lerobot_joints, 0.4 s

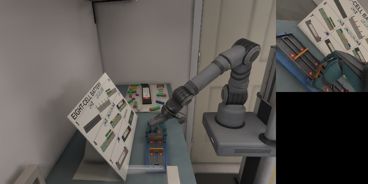R joints 95 -19 125 112 -11 25 45, 461 230 896, 1 1 -100, 100 1 1, 42, tips 12 2 105, 13 77 105, 5 36 61. Torso joints 461. Base. Camera 461 853 1389, 9 -91 -41, -100 -8 -6
{"j1.pos": 95.1, "j2.pos": -19.4, "j3.pos": 125.0, "j4.pos": 112.5, "j5.pos": -10.9, "j6.pos": 24.7, "j7.pos": 44.6, "grip.pos": 52, "thumb_x.pos": 12.4, "thumb_y.pos": 1.7, "thumb_z.pos": 104.5, "index_x.pos": 12.8, "index_y.pos": 76.8, "index_z.pos": 105.4, "middle_x.pos": 5.2, "middle_y.pos": 36.1, "middle_z.pos": 61.3, "t1.pos": 461.2, "forward.pos": 0.0, "left.pos": 0.0, "turn_left.pos": 0.0}

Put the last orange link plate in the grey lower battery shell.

{"j1.pos": 89.2, "j2.pos": -10.4, "j3.pos": 117.9, "j4.pos": 113.0, "j5.pos": -17.7, "j6.pos": 30.3, "j7.pos": 44.4, "grip.pos": 53, "thumb_x.pos": 12.5, "thumb_y.pos": 1.1, "thumb_z.pos": 104.5, "index_x.pos": 12.9, "index_y.pos": 77.1, "index_z.pos": 105.4, "middle_x.pos": 5.2, "middle_y.pos": 36.6, "middle_z.pos": 61.9, "t1.pos": 461.2, "forward.pos": 0.0, "left.pos": 0.0, "turn_left.pos": 0.0}
